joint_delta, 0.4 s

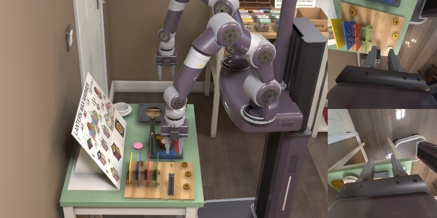R joints 29 25 25 112 0 18 -114, 346 -347 103, 0 0 -100, -100 9 0, 48. L joints 14 14 28 110 2 29 68, 379 261 157, -1 -2 -100, -99 11 1, 34. Torso joints 752. Base. Camera 552 1551 1213, -9 -82 -56, -100 9 1

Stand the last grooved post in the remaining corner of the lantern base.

R500500500500499500501500 L592562483427475527427500 B500500500
